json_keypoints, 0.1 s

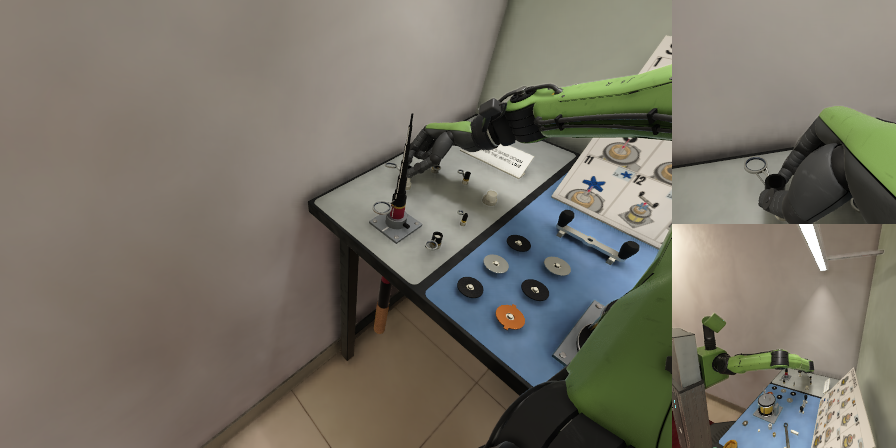R 543 -442 45, 10 64 -76, 99 -16 0, 4, tips 24 33 124, 16 61 125, 6 44 64, -10 42 57. Base. Head -27 44. Camera 123 -62 429, 64 -32 -70, -46 -89 -2
{"arm": {"points": [530.6, -518.6, 136.3, 531.4, -440.4, 44.5, 555.1, -444.3, 44.6], "thumb": [24.1, 33.2, 123.7], "index": [16.1, 60.6, 124.9], "middle": [6.4, 43.8, 64.0], "ring": [-9.9, 42.1, 56.7]}, "base": [0.0, 0.0, 0.000], "head": [-0.479, 0.766]}

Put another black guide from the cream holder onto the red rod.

{"arm": {"points": [529.6, -518.9, 154.6, 532.6, -441.2, 62.7, 552.3, -444.5, 62.8], "thumb": [21.3, 56.8, 114.1], "index": [19.4, 39.5, 116.2], "middle": [6.3, 44.7, 63.4], "ring": [-9.8, 42.4, 56.2]}}
